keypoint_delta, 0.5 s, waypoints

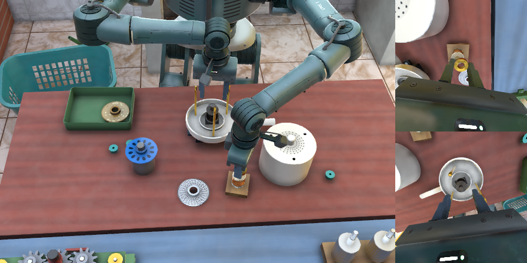R 53 884 841, 0 100 1, -100 0 10, 51. L 121 949 640, 1 100 0, -39 0 -92, 31. Base. Camera 1053, 1 78 62, 100 -1 0

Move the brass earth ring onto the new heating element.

R500516501500500500500501500 L500500500502499505498499496
